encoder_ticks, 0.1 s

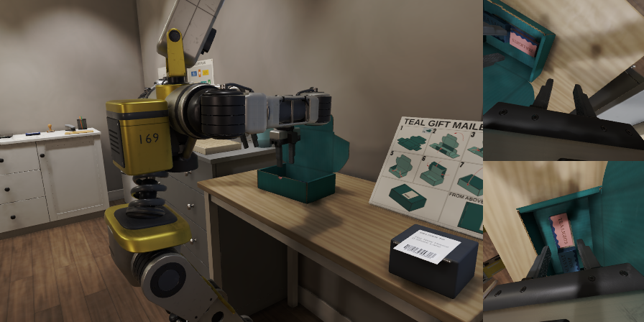R joints 88 -5 -90 64 -93 88 -27, 472 90 105, 3 2 -100, 99 11 3, 51. L joints 112 65 -111 115 -86 72 -110, 434 257 151, 20 -13 -97, -34 92 -19, 40. Torso joints 355. Base. Camera -278 -804 386, 52 83 -23, 84 -54 -4
3047,1994,1026,2781,987,3044,1739,51,3319,2788,786,3357,1068,2867,797,40,355,0,0,2048

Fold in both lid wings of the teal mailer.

3065,2105,1042,2926,975,3021,1774,48,3321,2780,798,3326,1102,2884,868,40,355,0,0,2048
